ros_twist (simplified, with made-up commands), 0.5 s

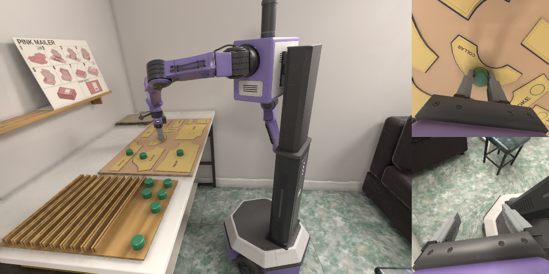R -79 -293 466, -65 14 -75, -1 98 19, 94. L 556 278 835, 0 0 -100, 77 -64 0, 33. Base. Camera -329 927 1286, 58 -70 -41, -79 -62 -7

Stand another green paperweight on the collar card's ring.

right_twist: {linear: {x: 0.000, y: 0.000, z: 0.000}, angular: {x: 0.00, y: 0.00, z: 0.00}}
right_gripper: {position: 0.094}
left_twist: {linear: {x: 0.000, y: 0.000, z: -0.010}, angular: {x: 0.01, y: -0.02, z: 0.00}}
left_gripper: {position: 0.048}
cmd_vel: {linear: {x: 0.000, y: 0.000}, angular: {z: 0.000}}
